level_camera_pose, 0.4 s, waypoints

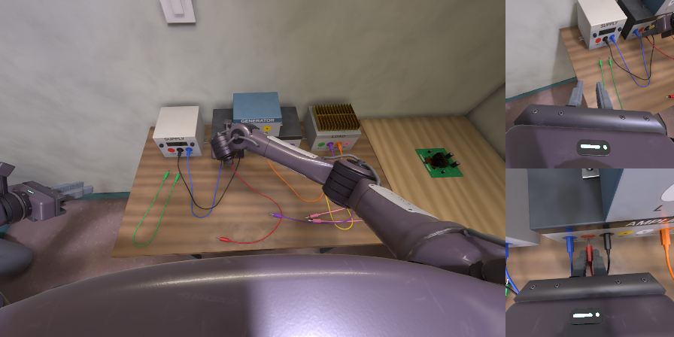R -87 637 458, -2 87 50, 100 0 5, 12. L -467 490 239, 27 70 66, 93 -1 -37, 24. Base. Camera 1476, 0 85 53, 100 0 0
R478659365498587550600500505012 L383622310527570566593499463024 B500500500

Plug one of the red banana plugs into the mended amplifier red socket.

R478659367498587550600500505000
